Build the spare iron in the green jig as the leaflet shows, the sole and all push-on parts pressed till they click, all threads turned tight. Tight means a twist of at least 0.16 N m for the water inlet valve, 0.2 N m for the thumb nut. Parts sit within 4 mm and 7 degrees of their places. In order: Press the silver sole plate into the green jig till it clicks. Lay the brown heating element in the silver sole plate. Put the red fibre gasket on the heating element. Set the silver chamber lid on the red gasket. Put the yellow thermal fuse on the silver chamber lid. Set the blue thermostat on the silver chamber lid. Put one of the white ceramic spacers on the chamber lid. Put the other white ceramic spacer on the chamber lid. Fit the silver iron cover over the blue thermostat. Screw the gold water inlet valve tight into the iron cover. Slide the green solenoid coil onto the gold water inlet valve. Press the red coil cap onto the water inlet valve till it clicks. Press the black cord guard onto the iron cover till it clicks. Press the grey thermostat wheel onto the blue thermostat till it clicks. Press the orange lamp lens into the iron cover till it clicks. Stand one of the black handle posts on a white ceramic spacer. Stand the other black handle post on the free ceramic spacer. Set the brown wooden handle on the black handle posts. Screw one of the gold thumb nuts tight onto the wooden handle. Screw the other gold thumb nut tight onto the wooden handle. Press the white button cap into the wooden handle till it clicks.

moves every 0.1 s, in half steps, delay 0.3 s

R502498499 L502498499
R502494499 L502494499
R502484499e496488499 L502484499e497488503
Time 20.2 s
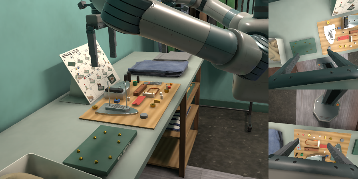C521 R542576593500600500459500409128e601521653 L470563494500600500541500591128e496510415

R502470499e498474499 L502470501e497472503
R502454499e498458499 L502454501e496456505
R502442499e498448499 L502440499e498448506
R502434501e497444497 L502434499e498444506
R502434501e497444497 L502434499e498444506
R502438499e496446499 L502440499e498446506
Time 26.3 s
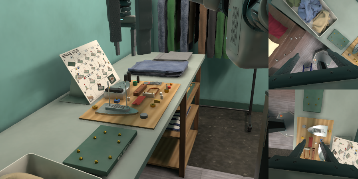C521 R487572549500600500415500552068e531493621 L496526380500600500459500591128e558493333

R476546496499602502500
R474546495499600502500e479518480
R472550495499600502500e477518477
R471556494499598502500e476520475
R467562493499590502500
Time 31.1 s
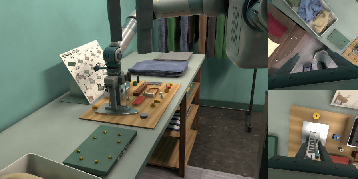C521 R473636546500600500534500594043e517526606 L497526380500600500459500591128e558493333

R504394495499496502500
R500410484500490500500
R500436471500484500500
R496466445500472500500
R493486419500458500500
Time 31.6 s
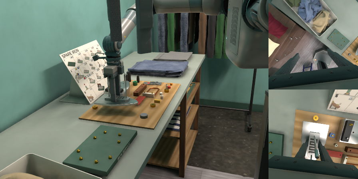C521 R473619546499600500533500594043e518516609 L497526380500600500459500591128e558493333

R491502390500442500500e449510405
R488510368500426500500e445514390
R487512356499416502500e447520376 L504498501
R488512354499410502500e452528371
R490514354499406502500e460530371
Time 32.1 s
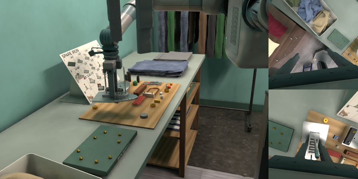C521 R472615531500600500506500600043e511515596 L497526381500600500459500591128e558493333

R489514356499406502500e466530364
R488514354498406501500e472532358
R488514352498408499500e480534352
R487514351498416501500
R487512356499426502500
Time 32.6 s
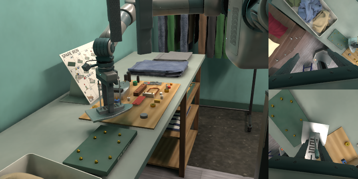C521 R468619500500600501443499582043e502521569 L497526380500600500459500591128e558493333

R490508375499446502500
R495506397499464502500
R497502429499482502500
R498498454
R499496479
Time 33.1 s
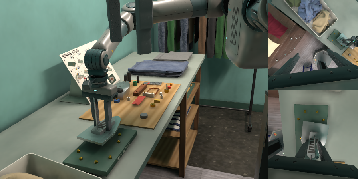C521 R465624471500600501409500542043e502528541 L496526380500600500459500591128e558493333

R500494492
hold
hold
hold
R503506503498498499500
